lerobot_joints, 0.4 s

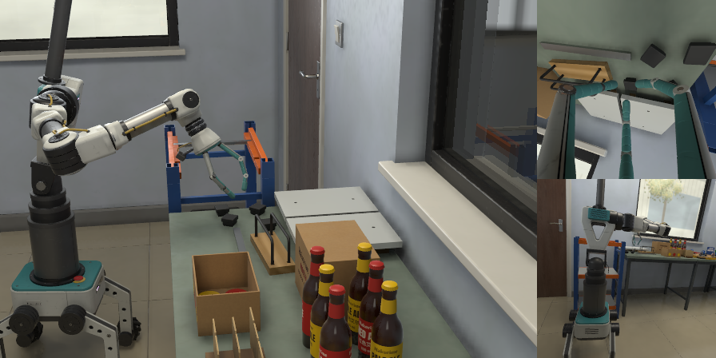R joints 95 72 -64 100 -114 85 135, 685 -426 877, 50 -18 -84, 34 94 0, 38, tips 0 -25 199, 22 12 200, -22 12 200. Torso joints 172. Base. Camera 780 -2382 1620, 0 94 -34, 100 0 -1
{"j1.pos": 94.6, "j2.pos": 71.6, "j3.pos": -63.9, "j4.pos": 100.5, "j5.pos": -113.8, "j6.pos": 84.7, "j7.pos": 135.2, "grip.pos": 22, "thumb_x.pos": 0.0, "thumb_y.pos": -25.1, "thumb_z.pos": 199.1, "index_x.pos": 22.2, "index_y.pos": 12.4, "index_z.pos": 199.7, "middle_x.pos": -22.0, "middle_y.pos": 12.3, "middle_z.pos": 199.5, "t1.pos": 171.6, "forward.pos": 0.0, "left.pos": 0.0, "turn_left.pos": 0.0}

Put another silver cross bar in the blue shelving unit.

{"j1.pos": 98.4, "j2.pos": 65.8, "j3.pos": -64.1, "j4.pos": 74.8, "j5.pos": -107.1, "j6.pos": 93.1, "j7.pos": 146.1, "grip.pos": 22, "thumb_x.pos": 0.0, "thumb_y.pos": -25.1, "thumb_z.pos": 199.1, "index_x.pos": 22.0, "index_y.pos": 12.3, "index_z.pos": 199.9, "middle_x.pos": -21.7, "middle_y.pos": 12.3, "middle_z.pos": 199.7, "t1.pos": 171.3, "forward.pos": 0.1, "left.pos": 0.0, "turn_left.pos": 0.0}
